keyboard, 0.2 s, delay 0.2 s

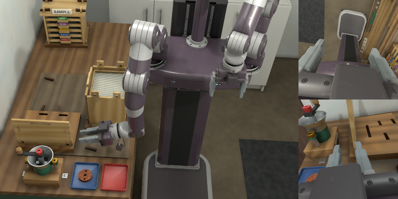R -224 1343 1062, -97 24 -3, -3 -2 100, 30. L 311 1044 1041, 0 100 0, -100 0 4, 94. Base. Camera 1457, 3 72 69, 100 -3 0

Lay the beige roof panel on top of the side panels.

R> a1
